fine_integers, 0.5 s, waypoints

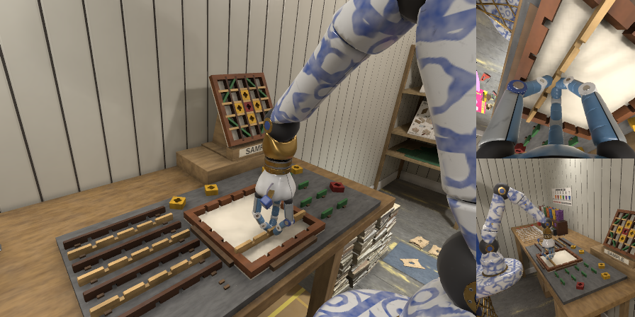R 426 26 50, -3 1 -100, 99 17 -3, 2, tips 0 -14 146, 5 4 145, -5 4 145. Base. Camera 15 383 452, 78 -48 -39, -51 -86 4
42594,2563,5026,-20101,-23787,247,208,0,-1383,14597,538,426,14474,-484,423,14500,0,0,0

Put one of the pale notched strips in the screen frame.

42586,2546,3927,-20101,-23784,253,378,0,-1507,14608,657,485,14493,-596,484,14509,-2,-1,0
